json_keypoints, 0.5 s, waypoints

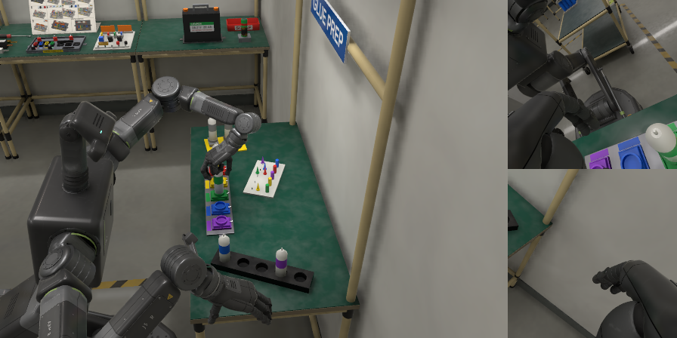R 451 -368 1022, 0 0 -100, 100 9 0, 96, tips 15 -12 123, 21 106 124, 4 106 125, -13 107 122, -28 104 102. L 430 288 920, 0 0 -100, 98 18 0, 49, tips 15 -15 124, 23 -78 126, 6 -78 125, -10 -40 64, -21 -38 58. Base. Camera 418 -1005 1898, 8 80 -60, 99 -11 0
{"right": {"points": [450.8, -367.9, 1142.4, 393.1, -373.4, 1022.4, 508.6, -362.7, 1022.4], "thumb": [15.0, -12.0, 123.1], "index": [21.1, 105.6, 124.2], "middle": [3.9, 106.3, 125.3], "ring": [-12.5, 106.7, 121.6], "little": [-28.1, 104.4, 102.2]}, "left": {"points": [430.9, 288.0, 1040.2, 464.3, 294.5, 920.1, 396.7, 282.4, 920.3], "thumb": [15.3, -14.7, 124.2], "index": [23.2, -78.4, 125.8], "middle": [6.0, -78.4, 125.3], "ring": [-9.6, -40.1, 63.7], "little": [-20.8, -38.5, 58.0]}, "base": [0.0, 0.0, 0.000]}

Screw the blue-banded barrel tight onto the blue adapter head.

{"right": {"points": [450.4, -368.1, 1142.2, 392.7, -373.7, 1022.2, 508.2, -363.0, 1022.3]}, "left": {"points": [431.0, 162.6, 1042.8, 451.8, 189.2, 922.6, 409.2, 135.3, 922.9], "thumb": [16.0, -14.3, 124.2], "index": [23.2, -78.6, 125.9], "middle": [5.8, -77.7, 125.4], "ring": [-9.6, -40.1, 65.7], "little": [-21.1, -39.4, 59.5]}, "base": [0.0, 0.1, 0.000]}
